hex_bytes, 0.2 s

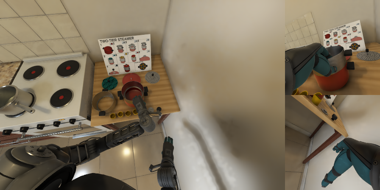R 165 762 -23, 20 98 8, 23 -13 96, 96, tips 15 -12 123, 21 106 124, 4 106 125, -13 107 122. L -11 628 283, 5 82 57, 58 44 -69, 1, tips 18 -39 123, 21 -57 126, 3 -53 124, -12 -55 120. Base. Head 25 63. Camera 1531, 0 89 45, 100 0 0

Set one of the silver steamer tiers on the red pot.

8017FF8068008008000008008008008008008008008008008008008008047FB7F5800800800BE57EF8C880F7FD74D8047FD73781080278280C800800800800800
